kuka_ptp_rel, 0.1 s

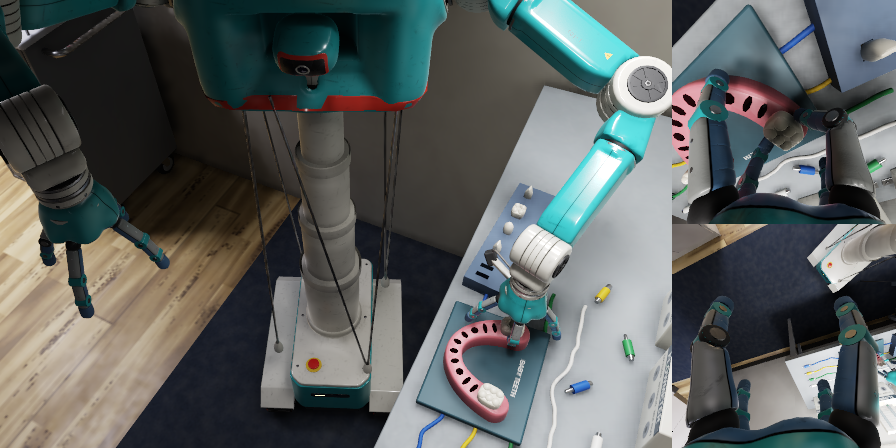R joints 101 48 -88 69 -70 89 131, 556 -218 405, 0 0 -100, 0 100 0, 126, tips 0 -73 123, 72 0 123, 0 72 123, -72 0 123. L joints 46 61 -73 91 -108 64 -150, 426 368 57, 0 0 -100, -98 21 0, 34, tips 0 23 122, 76 0 122, 0 -24 122, -75 0 122. Torso joints 637. Base. Camera 982 114 988, -64 -6 -76, -5 100 -3

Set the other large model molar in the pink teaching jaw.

L: PTP_REL {A1 0.33, A2 0.59, A3 0.19, A4 0.92, A5 0.27, A6 0.52, A7 0.31}
L: GRIP(45.5)
L: SET_thumb({thumb_x 0.0, thumb_y 3.3, thumb_z 0.0})
L: SET_index({index_x 5.6, index_y 0.0, index_z -3.6})
L: SET_middle({middle_x 0.0, middle_y -3.5, middle_z 0.1})
L: SET_ring({ring_x -6.2, ring_y 0.0, ring_z -3.1})
